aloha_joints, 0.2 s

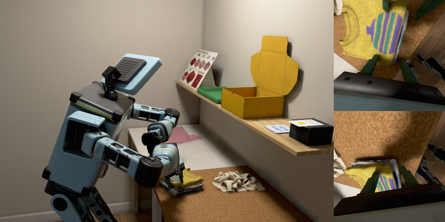R joints 99 31 -93 116 -113 71 139, 427 -44 872, 14 26 -96, -77 -58 -27, 62. L joints 101 21 -101 130 55 -94 57, 352 55 873, 32 2 -95, -76 -59 -27, 62. Torso joints 438. Base. Camera 511 -1513 1636, -9 96 -25, 100 9 1
[1.767, 0.374, -1.762, 2.275, 0.956, -1.634, 1.001, 0.57, 1.726, 0.548, -1.620, 2.023, -1.964, 1.235, 2.428, 0.56, 0.438, 0.000, 0.000, 0.000]

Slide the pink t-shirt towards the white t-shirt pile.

[1.762, 0.378, -1.747, 2.272, 0.979, -1.620, 0.995, 0.58, 1.740, 0.545, -1.627, 2.020, -1.936, 1.246, 2.426, 0.58, 0.438, 0.000, 0.000, 0.000]
